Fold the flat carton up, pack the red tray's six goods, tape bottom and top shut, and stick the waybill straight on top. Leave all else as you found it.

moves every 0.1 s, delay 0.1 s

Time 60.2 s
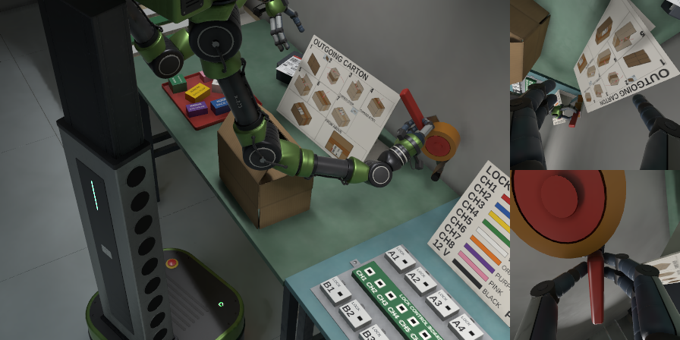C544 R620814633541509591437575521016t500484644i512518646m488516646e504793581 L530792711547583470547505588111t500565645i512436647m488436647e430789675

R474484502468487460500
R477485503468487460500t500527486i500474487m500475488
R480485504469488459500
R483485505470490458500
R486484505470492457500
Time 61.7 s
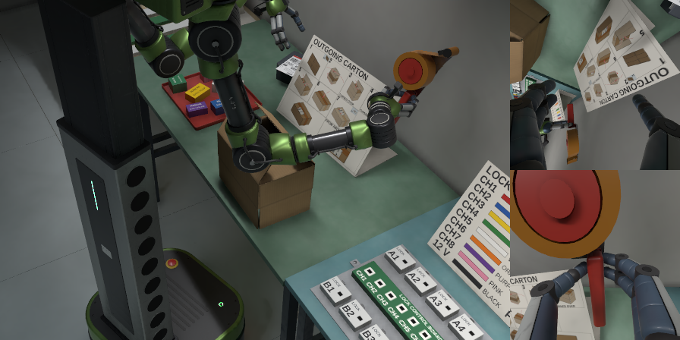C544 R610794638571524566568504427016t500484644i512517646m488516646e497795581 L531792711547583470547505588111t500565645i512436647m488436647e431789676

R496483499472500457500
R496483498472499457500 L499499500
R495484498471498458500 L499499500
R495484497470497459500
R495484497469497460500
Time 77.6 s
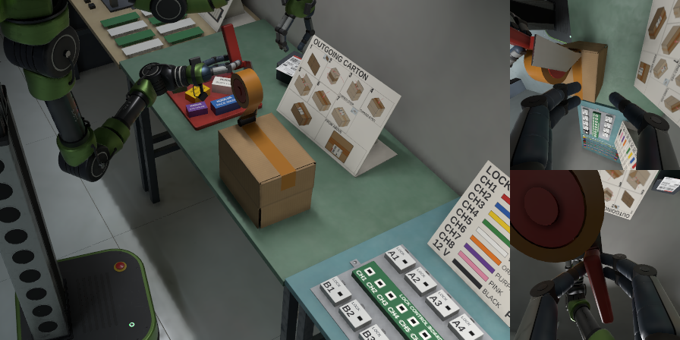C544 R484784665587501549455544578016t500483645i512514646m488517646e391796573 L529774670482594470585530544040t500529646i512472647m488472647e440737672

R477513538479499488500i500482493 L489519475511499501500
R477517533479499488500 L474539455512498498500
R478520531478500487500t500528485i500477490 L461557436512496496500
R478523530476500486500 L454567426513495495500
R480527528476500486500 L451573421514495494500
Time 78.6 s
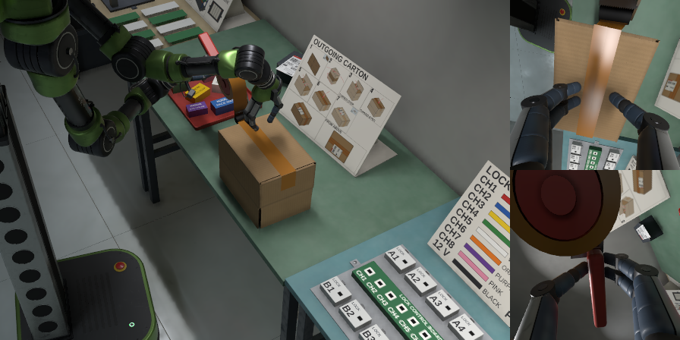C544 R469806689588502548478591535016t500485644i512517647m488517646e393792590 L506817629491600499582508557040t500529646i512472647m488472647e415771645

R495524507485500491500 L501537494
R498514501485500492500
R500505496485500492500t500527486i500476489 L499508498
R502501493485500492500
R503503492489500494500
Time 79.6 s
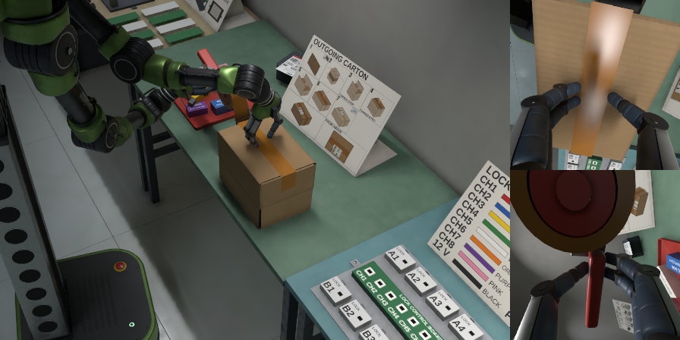C544 R470817688588503548488598516016t500485644i512519647m488516646e395791592 L507826628492600499582507557038t500527645i512472647m488472647e414771644

R497499505505500502500 Lt500504502
R490492517508500505500 Lt500505502
R484481527511500506500
R481470534510500506500
R481462535509501505500 Lt500506501
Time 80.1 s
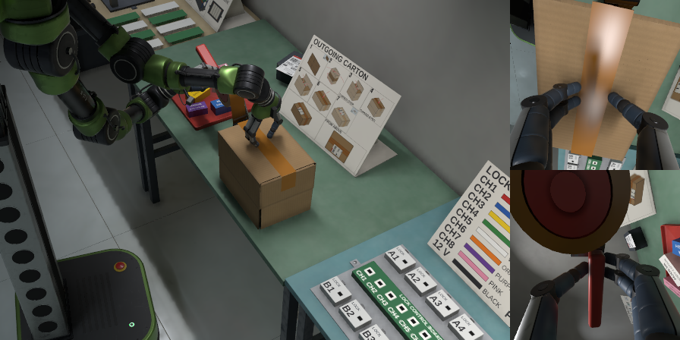C544 R466813695588503548482595527016t500485644i512519647m488516646e394788599 L507826628492600499582507557038t500528645i512472647m488472647e414771644

R481458536508500504500
R484466528
R490478517502500501500
Lt500505501
hold
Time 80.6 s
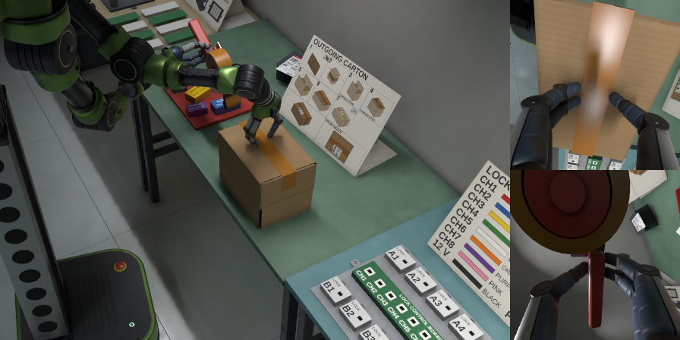C544 R461801705588503548478591534016t500485644i512519647m488516646e393785605 L507826628492600499582507557040t500529645i512472647m488472647e414771644

Lt500505501
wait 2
R499499499499500499500t500526487i500472487
R500499499
R501500498
Lt500505502
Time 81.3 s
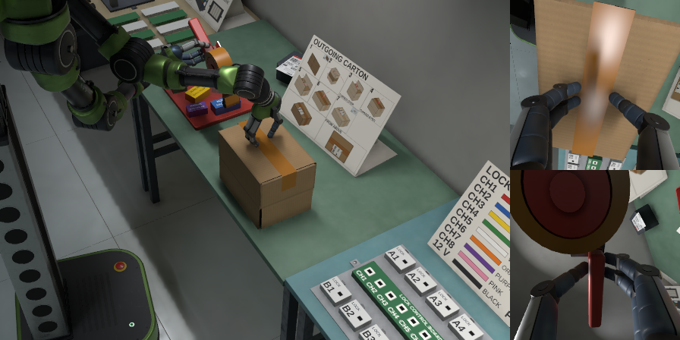C544 R461801705588503548479592534016t500485644i512519647m488516646e393785605 L507826628492600499582507557040t500529645i512472647m488472647e414771644

hold
hold
hold
L498496501t500497501i500506500m500506500
L498486501t500495500
L498474501t500493500m500506500
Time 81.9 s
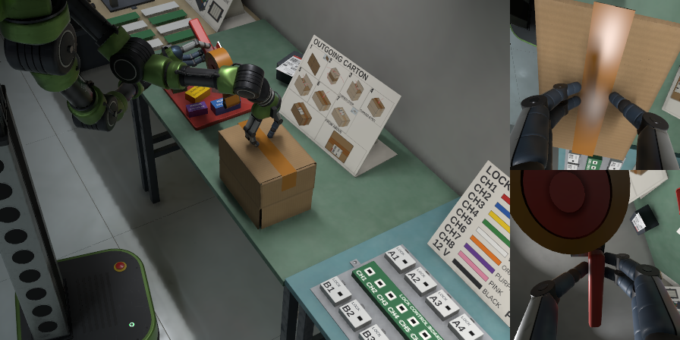C544 R461801705588503548479592534016t500485644i512519647m488516646e393785605 L507825628492600499582507557037t500528646i512474647m488474647e414771644

R501499499500500500500 L499464501t500494498i500503499m500503499
R512506498504498507500 L501463504498500500500t500489496i500508498m500508498
R527515496510496515500 L503464510496500501500t500499500i500501500m500501500
R544524493518494524500 L506463517494501502500
R555529490525494530500 L508460523493501502500
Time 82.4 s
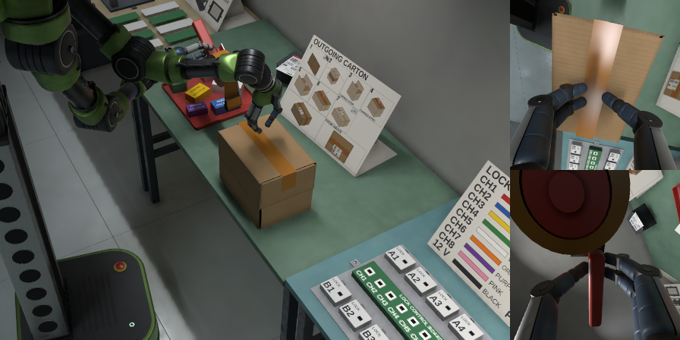C544 R469806704585510552465584542016t500485644i512519647m488516646e395786604 L508810631491599495582510557023t500520645i512480646m488481646e417769646

R559528487531495533500 L507458526492502501500
R557524484534496533500 L506458527491502500500t500501500
R554517480537498532500 L503459528492503499500
R551511477539501530500 L501461528492503498500
R549505474541503528500 L499465528493502497500
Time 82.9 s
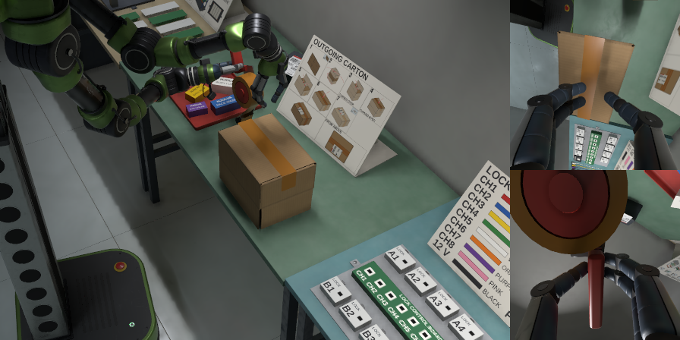C544 R492816698575518564434532568016t500484644i512518647m488516646e403786600 L511794642490598484584517552026t500522646i512479647m488479647e421767654

R549500471542506526500 L498468528493502496500
R548495467542508524500 L497472528494502495500
R548492464543510522500 L496476528494501494500
R547488459543512521500 L493481528494500493500
R546486455543514520500 L491485528494499492500
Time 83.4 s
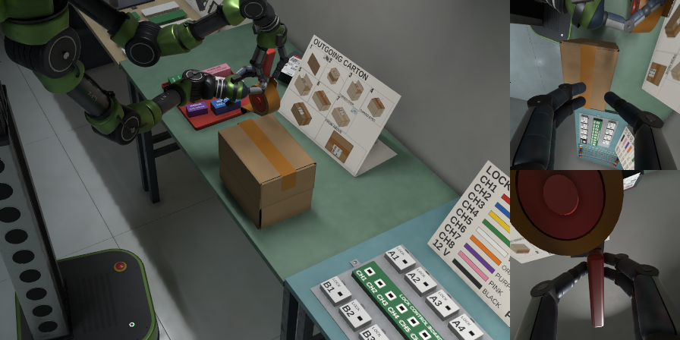C544 R511815686577505563441470575016t500484644i512517646m488516646e409787594 L510784652496597476586516549026t500522646i512479647m488479647e421768661

R545485450543516520500m500475488 L488490528494498491500
R543484446542517519500 L487495527494496489500
R540485442541518519500 L484501527494494488500
R537486438540519520500 L481506526493492487500
R531488435540520521500 L476512526492490486500
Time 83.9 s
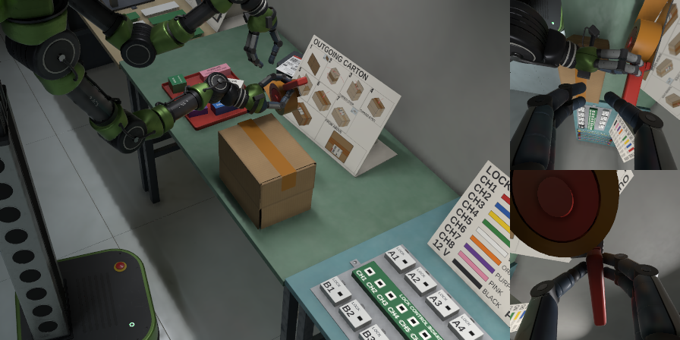C544 R529809665590495543471418550016t500484645i512516646m488516646e413789587 L506781664511594468585508553026t500522646i512479647m488479647e411776669

R526490432539520522500 L470517524490488485500
R518492429538518524500 L462522523487486484500
R511494427537516525500 L456526522484484484500
R500495426537514526500 L450530521480482485500
R492496426537511526500 L446531518477481486500
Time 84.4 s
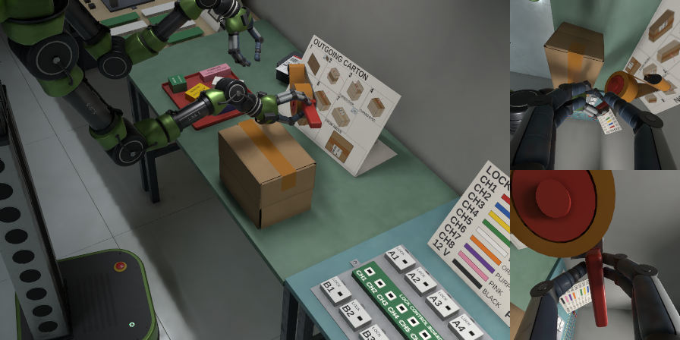C544 R538807635598510518510400502016t500483645i512515646m488516646e412792577 L494789674538582457574501567026t500522646i512479647m488479647e384792672

R484496427537510524500 L445532516474481488500
R478497428536509521500 L446533514472481490500
R475497429537510519500 L449534514470481494500
R473499429537512517500 L453535514468482496500
R473500430539515516500 L457536515467482498500
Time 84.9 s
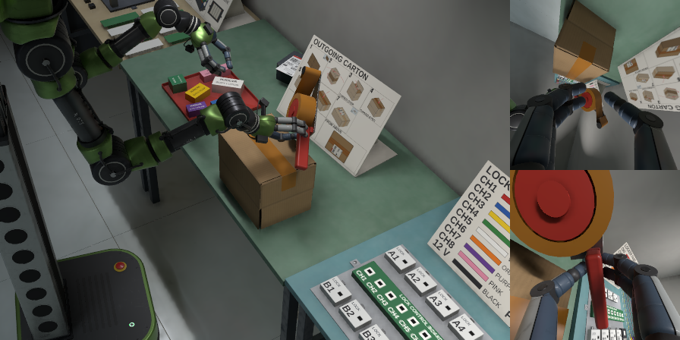C544 R531807605593533515536421451016t500483645i512515646m488516646e403796564 L473803680561556444555521581026t500522646i512479647m488479647e352798665

R472503432540518515500 L460538516466483500500
R473504436542521515500 L464538517467483501500
R475506441542523515500 L467536518468484502500
R477507448542523516500 L471534518469485502500
R479508454542523515500 L473532518471486501500
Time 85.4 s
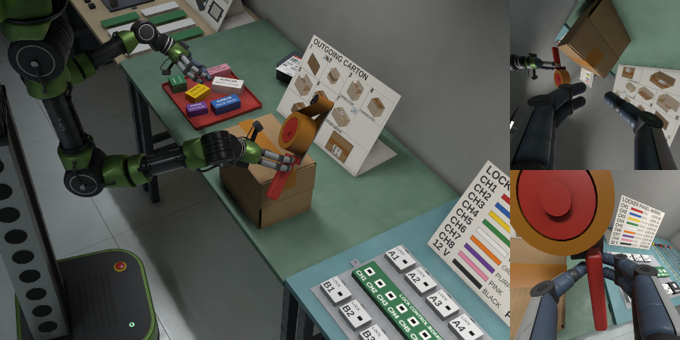C544 R520809578588545512528469409016t500483645i512516646m488516645e390797559 L458817687575528441535559573026t500522646i512479647m488479647e340797656

R480508460543522515500 L475530517472487501500
R482507465543521515500m500477490 L476528517474488501500
R483506469544520515500 L477526516475489501500
R484505473544519514500 L478525515476489500500
R485504476545517513500 L479523514477489499500
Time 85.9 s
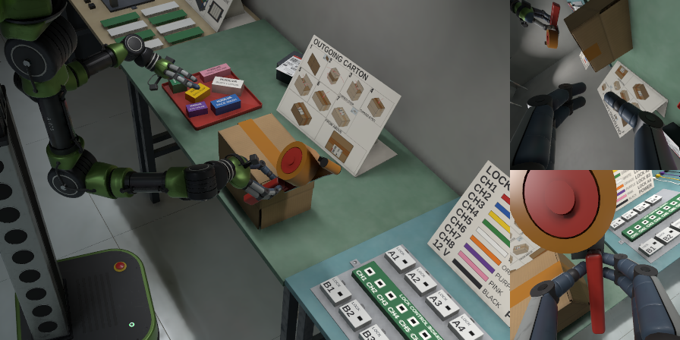C544 R512813562580556519495538408016t500483645i512516646m488515645e384798559 L448830695586506449522585547026t500522646i512479647m488479647e340796651

R487502478545516513500 L479522513478490499500
R489499479546515512500 L479520513479490499500
R490497480546514511500 L479519512480490499500
R490495481547512510500 L480518512480490498500
R491493480547511509500 L480517511481491498500
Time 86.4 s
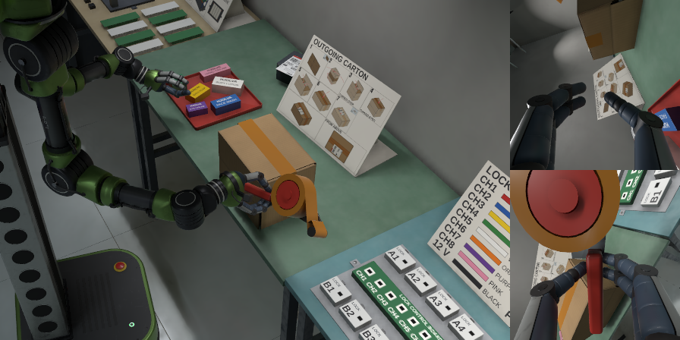C544 R508814554577553537471580447016t500483645i512517646m488515645e381798561 L441837700592492461518595525026t500522646i512479647m488479647e342796649

R491491478548510508500 L480516510481491497500
R492489476548509507500 L480515509482491497500
R492487473548508505500 L480514509482491497500
R492485470548507503500i500473486 L480513508483491497500
R491485466548507502500 L480513508483491496500
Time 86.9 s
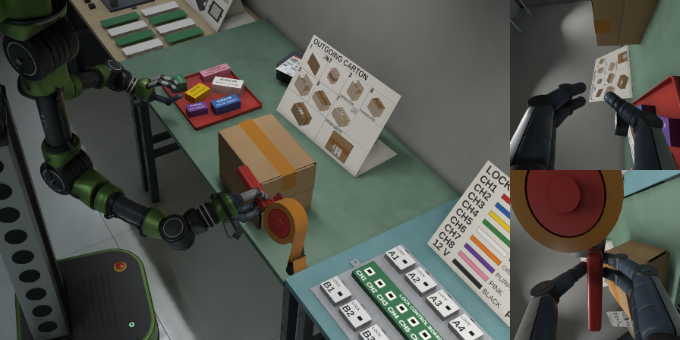C544 R505810545578528556458590514016t500483645i512517646m488515645e381798561 L433844705595481477520598501026t500522646i512479647m488479647e345796649

R490485463548506500500 L481512507484491496500
R489487463544505499500 L482511506485492496500
R490488466538505498500 L485509505487493497500
R492492477525503498500 L489506503
R495495488 L494503502496497498500
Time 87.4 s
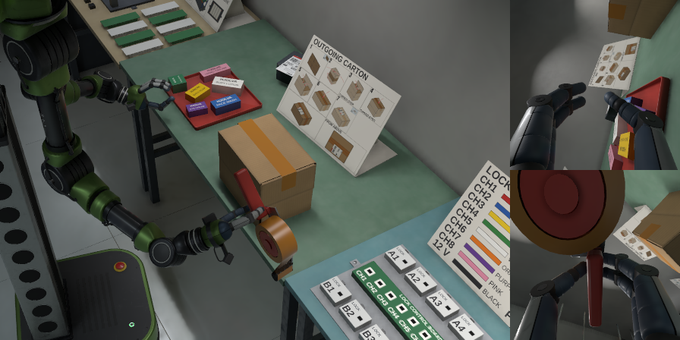C544 R501804531582491556461563567016t500483645i512517646m488515645e381798561 L427848708596473493525595483026t500522646i512479647m488479647e347796648

hold
hold
R499498500 L499499501500500500500
hold
L499499500
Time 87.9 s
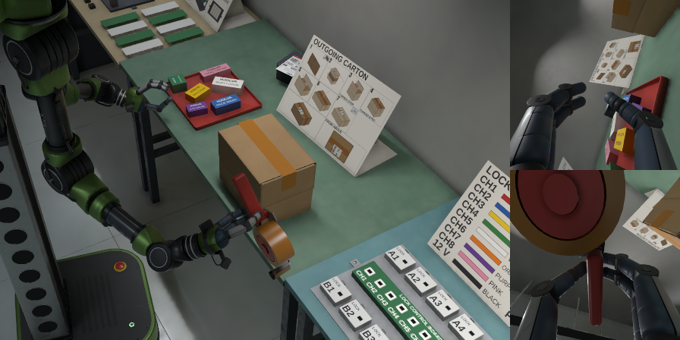C544 R500804529583487555462558572016t500483645i512517646m488515645e381798561 L426848708596472495527595482026t500522646i512479647m488479647e347796648

hold
hold
R498497501i500474487m500478491
hold
hold
hold
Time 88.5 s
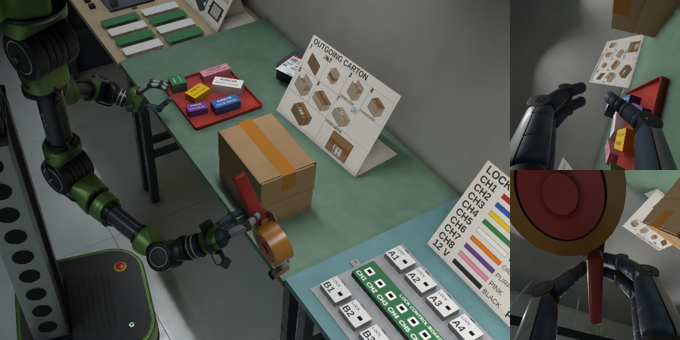C544 R500803529583487555462558572016t500483645i512517646m488515646e381798561 L426848708596472495527595482026t500522646i512479647m488479647e347796648

hold
B502496506
B506489516
B510481528
B515475539
B519468549
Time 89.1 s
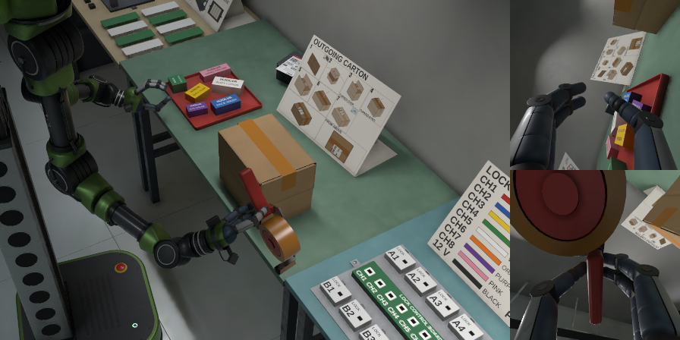C544 R508803534579487559458558569016t500483645i512517646m488515646e390798559 L423848709596472501528594483026t500522646i512479647m488479647e349796642

B523462557
B525458565
B528455571
B530452575
B532450578
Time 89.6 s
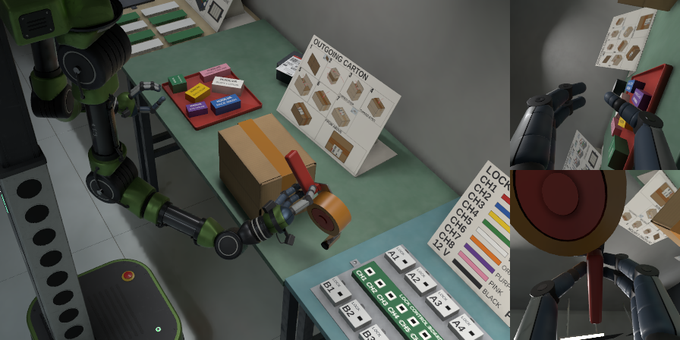C544 R545803561561486578441558556016t500483645i512517646m488515646e422798554 L417848707592472526531595491026t500522646i512479647m488479647e362796625

R500499501 B532449579
B531450578
B530452576
B528455571
B525458565
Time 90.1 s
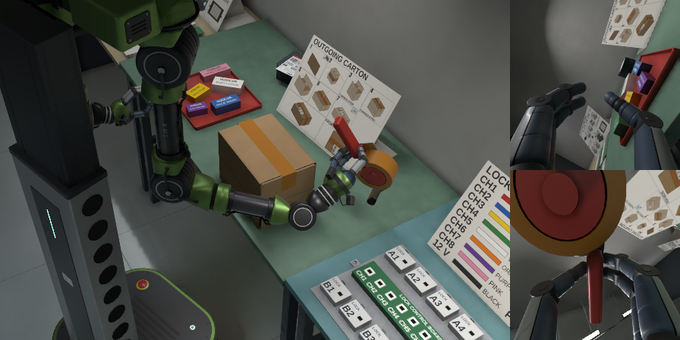C544 R573804596538486591428558539016t500483645i512517646m488515646e459798558 L412848704582472549532595500026t500522646i512479647m488479647e381796609

B522463557
B519469548
B515475538
B510482528
B505490516
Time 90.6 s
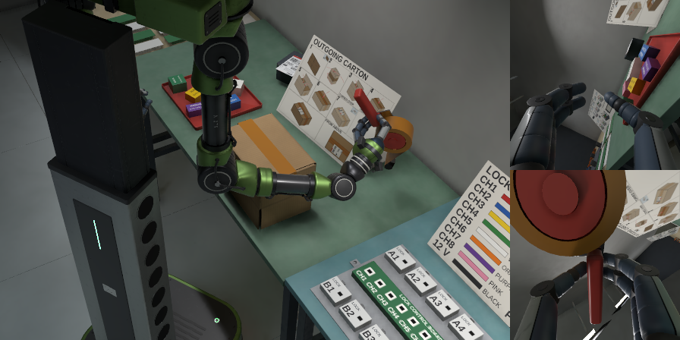C544 R587804625521487597422558525016t500483645i512517646m488515646e479798565 L408848701572472564532595505026t500522646i512479647m488479647e394796603

hold
hold
hold
hold
hold
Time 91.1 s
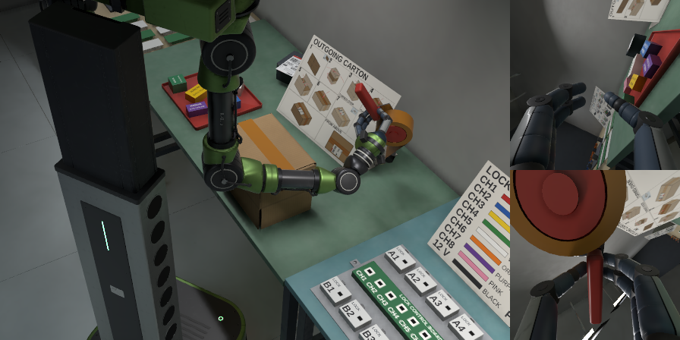C544 R586803628519486597422558524016t500483645i512517646m488515646e480798566 L407848701571472565532595506026t500522646i512479647m488479647e394796602

hold
hold
hold
hold
R512505502498502500500
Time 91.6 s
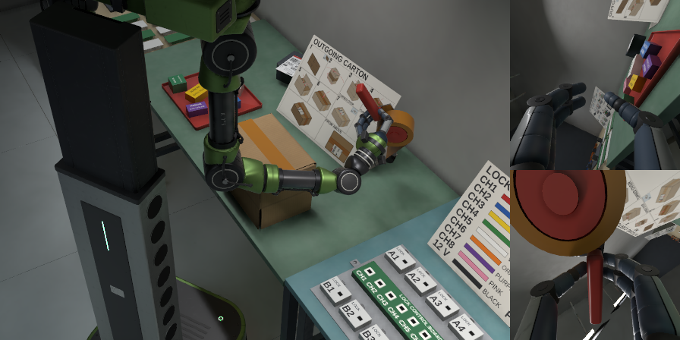C544 R587803628519487597422558524016t500483645i512517646m488515646e480798566 L407848701571472565532595506026t500522646i512479647m488479647e394796602

R528513505496505501500
R546521508494508502500
R555526510492509503500
R561528510490510504500
R561529510489510504500
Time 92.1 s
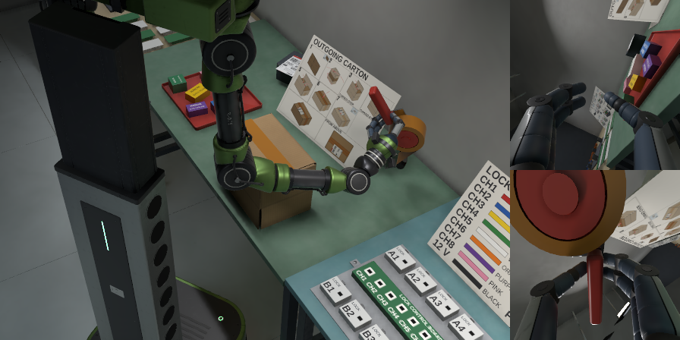C544 R602811630528494596422557526016t500483645i512517646m488515646e494797568 L407848701571472565532595506026t500522646i512479647m488479647e394796602

R556526509490509504500
R547524508491508504500
R531524505493506503500
R515526502
R501526501496499498500
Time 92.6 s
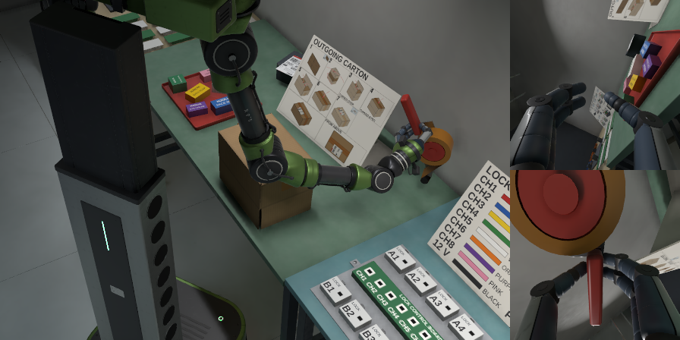C544 R623823633538507592421555528016t500483645i512517646m488515646e510794572 L407848701571472565532595506026t500522646i512479647m488479647e394796602

R492524503494494495500
R482519507488486489500
R473516512482479485500
R467514512478474481500
R465515511476472479500
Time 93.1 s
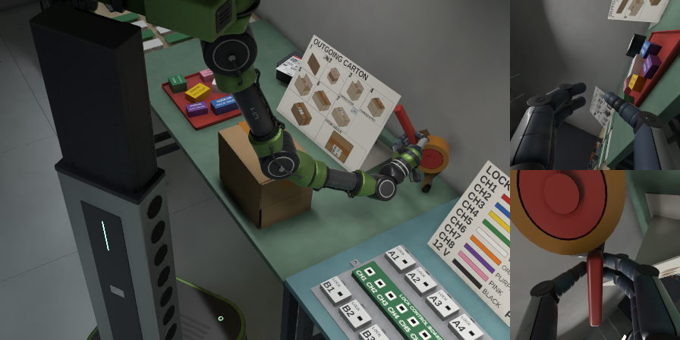C544 R617833637525518595426567507016t500483645i512517646m488515646e516792572 L407848701571472565532595506026t500522646i512479647m488479647e394796602

R464517507475471479500
R465518503475471479500
R467520498475471479500
R469523493476471478500
R471524488476471478500
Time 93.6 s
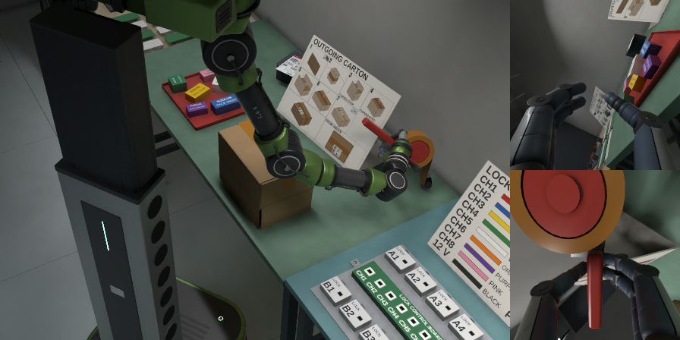C544 R603841639497548588454577456016t500483645i512517646m488515646e520790571 L407848701571472565532595506026t500522646i512479647m488479647e394796602

R473525485476471478500
R477525481475471479500
R481525477475471479500
R485525473475471479500
R489524470475471478500
